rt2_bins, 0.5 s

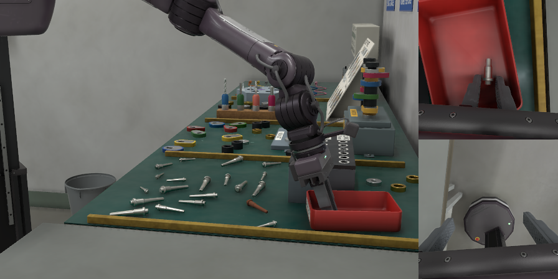R 404 -215 1004, 0 0 -100, -41 -91 0, 110. L 626 494 930, 27 20 -94, 60 -80 0, 23. Base. Camera 1348 -226 1311, -83 51 -23, 53 85 -1

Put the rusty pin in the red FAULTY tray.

0 128 128 128 128 128 128 0 99 116 174 126 130 90 184 128 128 128
